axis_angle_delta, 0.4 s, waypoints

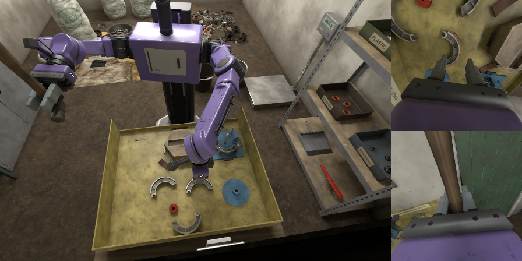R 625 -225 380, 99 2 -14, 2 -100 0, 26. L 665 207 92, 0 0 -100, -98 -21 0, 46. Base. Camera 921 217 756, -56 -5 -83, -9 100 0

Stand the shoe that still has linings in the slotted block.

right position: -0.1 0.0 0.1; rotation: -0.05 1.00 -0.01 0.1; gripper: 1.7
left position: 0.1 0.3 -6.7; rotation: -0.40 -0.02 0.92 1.1
base: 0.0 0.0 0.0
